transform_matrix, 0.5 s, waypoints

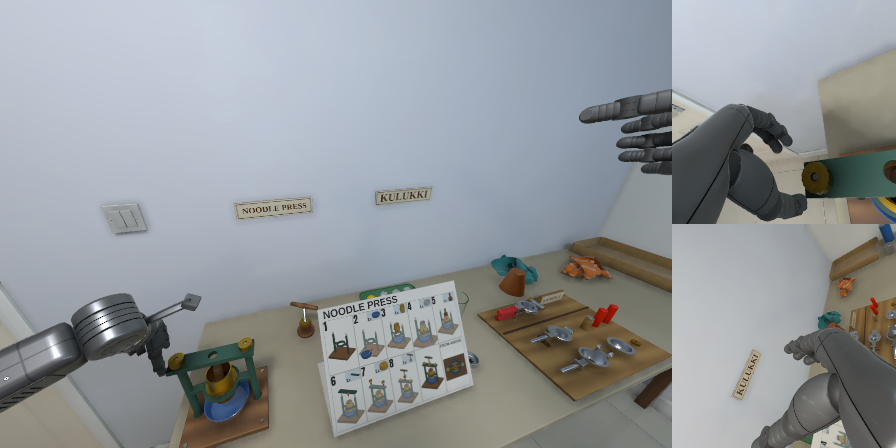R 353 -300 695, 87 45 -21, 43 -89 -15, 96, tips 15 -12 123, 21 106 124, 4 106 125, -13 107 122, -28 104 102. L 416 396 225, 0 0 -100, -78 -62 -1, 54, tips 13 -8 124, 24 -77 126, 7 -77 125, -10 -40 66, -21 -40 59. Base. Camera 84 -1 694, 91 2 -40, 2 -100 0
right matrix: 0.257 0.426 0.867 0.353 -0.041 -0.892 0.451 -0.300 0.965 -0.152 -0.212 0.695; gripper: 0.096; thumb: 0.015 -0.012 0.123; index: 0.021 0.106 0.124; middle: 0.004 0.106 0.125; ring: -0.013 0.107 0.122; little: -0.028 0.104 0.102
left matrix: 0.620 -0.784 0.003 0.416 -0.784 -0.620 0.005 0.396 -0.002 -0.005 -1.000 0.225; gripper: 0.054; thumb: 0.013 -0.008 0.124; index: 0.024 -0.077 0.126; middle: 0.007 -0.077 0.125; ring: -0.010 -0.040 0.066; little: -0.021 -0.040 0.059
base: 0.000 0.000 0.000

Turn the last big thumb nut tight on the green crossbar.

right matrix: 0.258 0.426 0.867 0.354 -0.041 -0.892 0.450 -0.300 0.965 -0.152 -0.213 0.695
left matrix: 0.611 -0.791 0.001 0.408 -0.791 -0.611 0.004 0.359 -0.003 -0.003 -1.000 0.226; gripper: 0.044; thumb: 0.015 -0.018 0.125; middle: 0.006 -0.076 0.125; little: -0.022 -0.040 0.058
base: 0.000 0.000 -0.001
